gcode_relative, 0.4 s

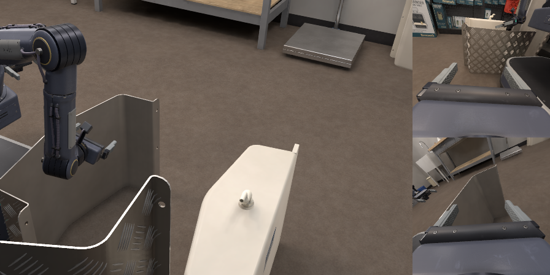R 194 -447 431, 94 25 -24, 17 -93 -31, 110. L 470 71 396, -22 -96 -18, -98 22 0, 110. Camera -693 -1199 1198, 76 33 -56, 43 -90 5

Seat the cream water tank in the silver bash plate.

T1 G91 G1 X0.9 Y-0.3 Z36.5
T2 G91 G1 X0.5 Y-0.2 Z36.8
